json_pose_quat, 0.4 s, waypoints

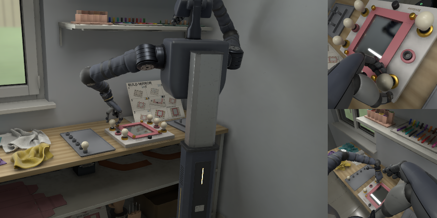R 288 -28 1459, -33 38 -87, 76 65 0, 96, tips 15 -12 123, 21 106 124, 4 106 125, -13 107 122, -28 104 102. L 497 314 841, 3 24 -97, 15 96 24, 43, tips 15 -18 125, 24 -75 125, 6 -75 126, -10 -41 62, -22 -40 56. Base. Camera -1414 618 1503, 91 -30 -28, -30 -95 5
{"right": {"position": [0.288, -0.028, 1.459], "rotation": [0.235, -0.403, -0.878, -0.107], "gripper": 0.096, "thumb": [0.015, -0.012, 0.123], "index": [0.021, 0.106, 0.124], "middle": [0.004, 0.106, 0.125], "ring": [-0.013, 0.107, 0.122], "little": [-0.028, 0.104, 0.102]}, "left": {"position": [0.497, 0.314, 0.841], "rotation": [0.008, 0.077, 0.989, 0.122], "gripper": 0.043, "thumb": [0.015, -0.018, 0.125], "index": [0.024, -0.075, 0.125], "middle": [0.006, -0.075, 0.126], "ring": [-0.010, -0.041, 0.062], "little": [-0.022, -0.040, 0.056]}, "base": [0.000, 0.000, 0.000]}

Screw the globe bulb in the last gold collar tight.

{"right": {"position": [0.288, -0.029, 1.459]}, "left": {"position": [0.497, 0.314, 0.840], "rotation": [-0.038, -0.326, 0.938, 0.115], "ring": [-0.010, -0.041, 0.065], "little": [-0.021, -0.039, 0.059]}}
